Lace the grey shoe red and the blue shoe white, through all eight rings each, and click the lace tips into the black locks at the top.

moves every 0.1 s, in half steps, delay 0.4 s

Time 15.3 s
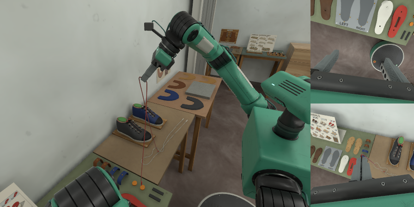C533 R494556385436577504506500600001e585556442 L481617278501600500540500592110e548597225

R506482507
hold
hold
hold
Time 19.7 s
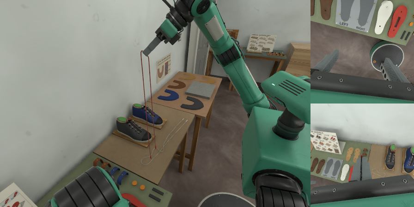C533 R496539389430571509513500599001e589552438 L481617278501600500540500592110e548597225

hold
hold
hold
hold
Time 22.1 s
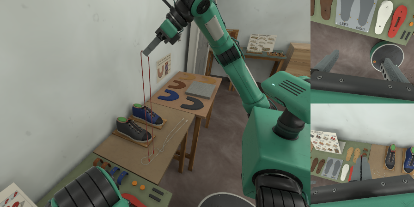C533 R496539389430571509513500599001e589552438 L481617278501600500540500592110e548597225

hold
hold
hold
hold
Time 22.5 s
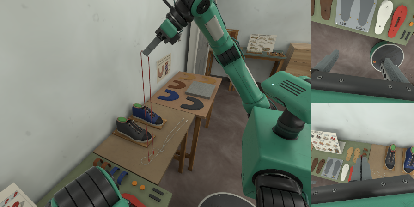C533 R496539389430571509513500599001e589552438 L481617278501600500540500592110e548597225

R505498505
R511498518500502502500
R517498533498504500500
R520500540498504500500
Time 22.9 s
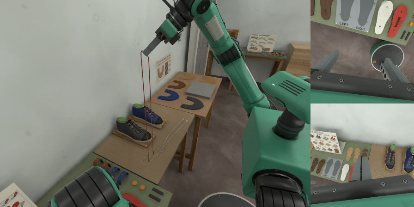C533 R496539389430571509513500599001e589552438 L481617278501600500540500592110e548597225

R521500542500504500500
R524500546500506500500e518498531
R525498551500506500500e521498536
R530496561500506500500e521502544
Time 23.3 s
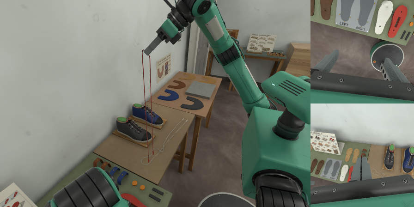C533 R498539393430571510514501599001e591553444 L481617278501600500540500592110e548597225

R532498570500506500500e521506550
R534500580500508500500e526508553
R536500586500508500500e530510554
R542498593500510500500e535510559
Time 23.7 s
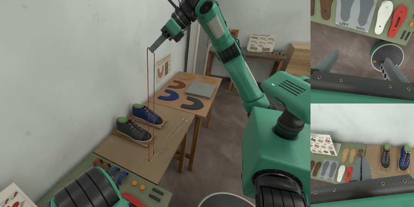C533 R502539403430571513518500598001e595552452 L481617278501600500540500592110e548597225

R545498598500510500500e540512560
R547498604500510500500e542516560
R546500608500510498500e541520558
R546500610500510498500e543520555
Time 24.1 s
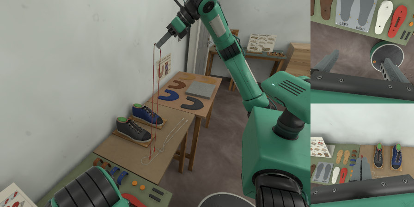C533 R509540421431571517524500597001e603554466 L481617278501600500540500592110e548597225

R548500610500512500500e544522553
R548500608500512500500e543524549
R548498608502512500500e542524543
R548498608502512500500e541524539
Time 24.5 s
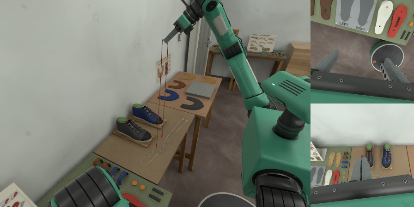C533 R518540443433571522531500595001e613558479 L481617278501600500540500592110e548597225

R548500608500510500500e540526537
R548500608500510500500e540526535
R545498606500510500500e536524530
R544498600500510500500e532522527
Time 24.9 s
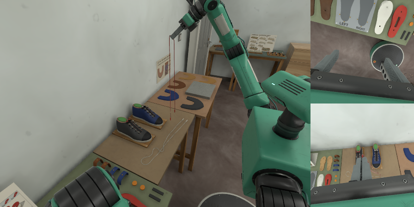C533 R528540467435571528539500592001e623564489 L481617278501600500540500592110e548597225

R542500593500510500500e529520524
R538500585500510500500e525518518
R534498580500510500500e520516514
R533498572502508500500e517514512
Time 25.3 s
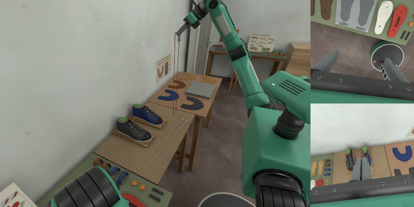C533 R537540490437571532546500589001e631569496 L481617278501600500540500592110e548597225

R529500565502506500500e515512511
R526500553500506500500
R521498542500506502500
R517498535500504502500
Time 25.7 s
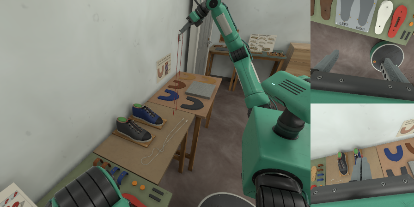C533 R544540508440571536552500586001e637572500 L481617278501600500540500592110e548597225

R517498533500504500500
R517498533500504500500
R516500529
R511500518500502500500
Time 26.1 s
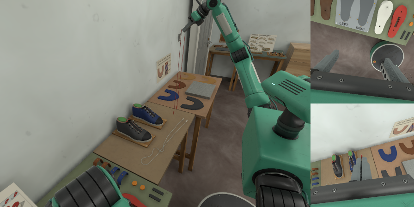C533 R549541519441571539555500583001e639574501 L481617278501600500540500592110e548597225

hold
R502498500
hold
hold
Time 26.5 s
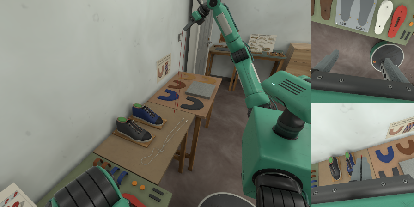C533 R552541526442571540557500582001e640575502 L481617278501600500540500592110e548597225

hold
hold
hold
hold
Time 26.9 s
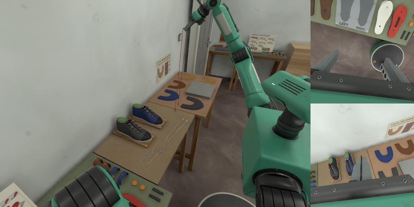C533 R552541526442571540557500582001e640575502 L481617278501600500540500592110e548597225

hold
hold
hold
hold
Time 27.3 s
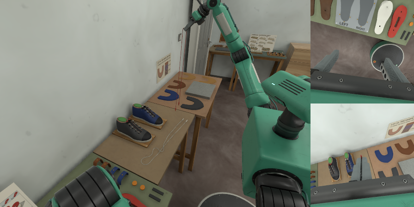C533 R552541526442571540557500582001e640575502 L481617278501600500540500592110e548597225

hold
hold
hold
hold
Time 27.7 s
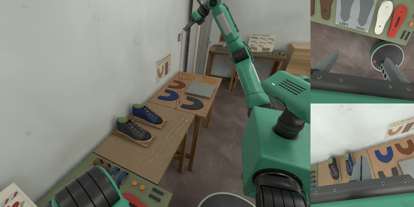C533 R552541526442571540557500582001e640575502 L481617278501600500540500592110e548597225

hold
hold
hold
hold
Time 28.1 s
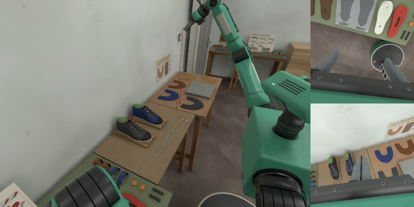C533 R552541526442571540557500582001e640575502 L481617278501600500540500592110e548597225

hold
hold
hold
hold
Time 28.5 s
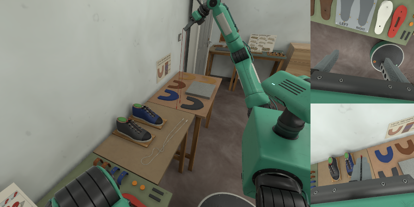C533 R552541526442571540557500582001e640575502 L481617278501600500540500592110e548597225

hold
hold
hold
hold
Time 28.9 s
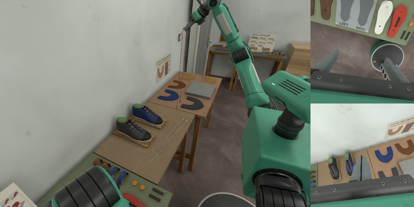C533 R552541526442571540557500582001e640575502 L481617278501600500540500592110e548597225

hold
hold
hold
hold
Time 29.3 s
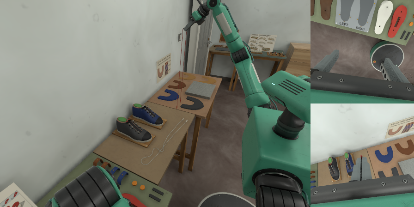C533 R552541526442571540557500582001e640575502 L481617278501600500540500592110e548597225

hold
hold
hold
hold
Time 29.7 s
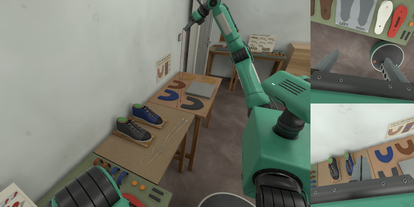C533 R552541526442571540557500582001e640575502 L481617278501600500540500592110e548597225

hold
hold
hold
hold
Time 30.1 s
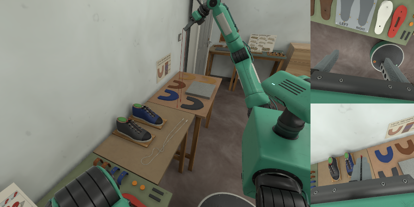C533 R552541526442571540557500582001e640575502 L481617278501600500540500592110e548597225

hold
hold
hold
hold
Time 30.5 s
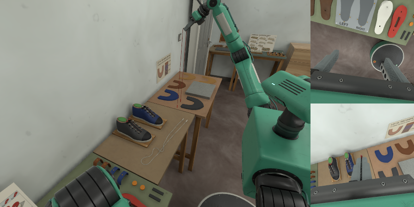C533 R552541526442571540557500582001e640575502 L481617278501600500540500592110e548597225

hold
hold
hold
hold
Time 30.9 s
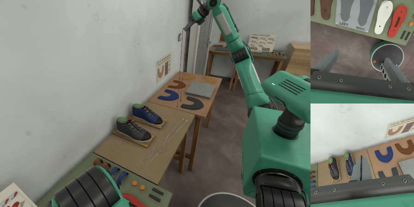C533 R552541526442571540557500582001e640575502 L481617278501600500540500592110e548597225

hold
hold
R502518500
R501540498
